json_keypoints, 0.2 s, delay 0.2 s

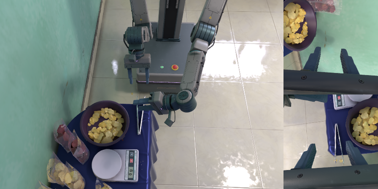R 599 -175 310, 49 9 -87, -1 -99 -10, 62. L 723 -173 309, -10 -90 -42, -7 -41 91, 41. Camera 1205 -132 1239, -50 -3 -87, -4 100 -1
{"right": {"points": [540.4, -185.9, 414.5, 599.0, -134.7, 314.3, 598.5, -216.3, 305.9]}, "left": {"points": [735.1, -64.3, 359.5, 721.3, -185.2, 336.6, 725.4, -160.1, 281.7]}}

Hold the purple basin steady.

{"right": {"points": [540.3, -185.3, 366.0, 599.0, -134.2, 265.9, 598.5, -215.8, 257.6]}, "left": {"points": [735.4, -64.0, 311.7, 721.7, -184.8, 288.7, 725.7, -159.7, 233.8]}}
